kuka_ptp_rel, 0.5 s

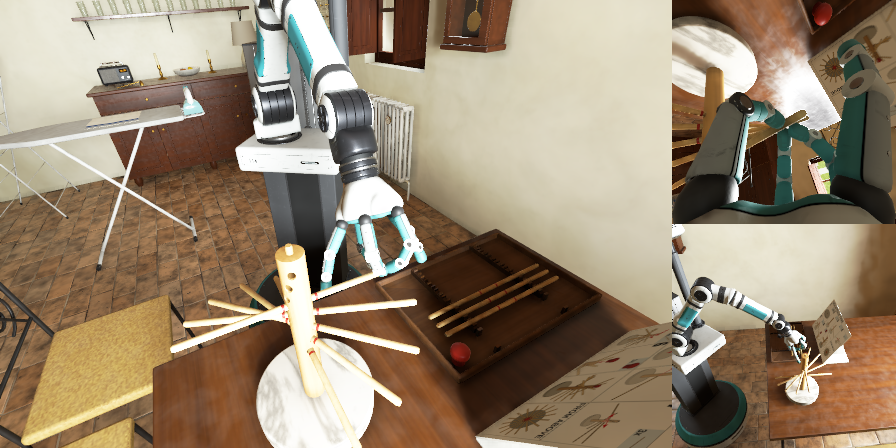R joints -36 30 95 -2 23 -1, 625 408 242, 44 30 -85, 66 54 53, 9, tips 0 -12 133, 89 -29 145, 8 10 133, -7 10 133, -89 -29 145. Torso joints 653. Base. Camera 1008 452 589, -80 -24 -55, -24 97 -7

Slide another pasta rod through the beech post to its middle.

GRIP(22.6)
SET_thumb({thumb_x 0.0, thumb_y -7.7, thumb_z 0.2})
SET_index({index_x 18.6, index_y -6.0, index_z -11.9})
SET_middle({middle_x 3.3, middle_y 5.3, middle_z 0.3})
SET_ring({ring_x -4.2, ring_y 4.5, ring_z 0.9})
SET_little({little_x -20.4, little_y -6.3, little_z -13.1})
